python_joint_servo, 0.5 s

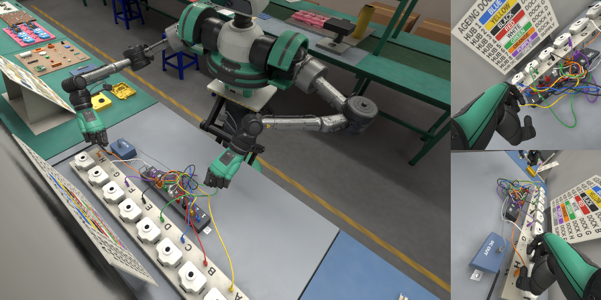R joints 55 44 -38 76 85 -78 -60, 577 -252 103, 11 -4 -99, 28 96 -1, 15, tips 17 26 106, 17 68 107, 7 44 74, -10 40 66, -21 39 60. L joints 73 73 -72 124 57 -63 44, 480 226 144, 1 1 -100, -98 20 -1, 14, tips 18 -26 106, 17 -67 108, 6 -43 74, -10 -40 66, -21 -39 59. Torso joints 272. Base. Camera 859 465 796, -57 -34 -74, -57 82 6
right.servo_j([0.964, 0.768, -0.658, 1.331, 1.482, -1.356, -1.055])
right.gripper.move(0.015)
right.move_thumb(0.017, 0.026, 0.106)
right.move_index(0.017, 0.068, 0.107)
right.move_middle(0.007, 0.044, 0.074)
right.move_ring(-0.010, 0.040, 0.066)
right.move_little(-0.021, 0.039, 0.060)
left.servo_j([1.275, 1.271, -1.256, 2.162, 0.995, -1.093, 0.776])
left.gripper.move(0.014)
left.move_thumb(0.018, -0.026, 0.106)
left.move_index(0.017, -0.067, 0.108)
left.move_middle(0.006, -0.043, 0.074)
left.move_ring(-0.010, -0.040, 0.066)
left.move_little(-0.021, -0.039, 0.059)
torso.move(0.272)
base.move(0.000, 0.000, 0.000)

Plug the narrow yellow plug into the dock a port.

right.servo_j([1.103, 0.623, -0.721, 1.029, 1.450, -1.436, -1.329])
right.move_thumb(0.017, 0.025, 0.106)
right.move_index(0.018, 0.068, 0.107)
right.move_little(-0.021, 0.039, 0.059)
left.move_thumb(0.018, -0.027, 0.106)
left.move_middle(0.006, -0.044, 0.074)
left.move_little(-0.021, -0.039, 0.060)
